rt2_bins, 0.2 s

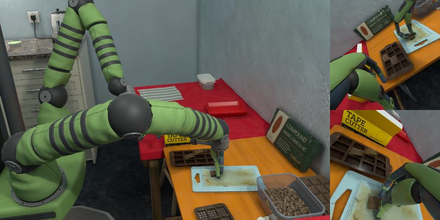R 688 -126 24, 6 -3 -100, 38 92 -1, 19, tips 15 19 147, 23 60 144, 6 48 143. L 450 69 97, 0 0 -100, -100 6 0, 39, tips 16 -2 145, 15 -79 143, 6 -34 81. Camera 373 -1097 718, 11 91 -40, 99 -14 -4

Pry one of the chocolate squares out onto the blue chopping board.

0 128 128 128 128 128 128 220 128 126 127 129 129 128 128 128 128 128 128 128 128 128 128 170 128 128 128 128 128 128 128 128 128
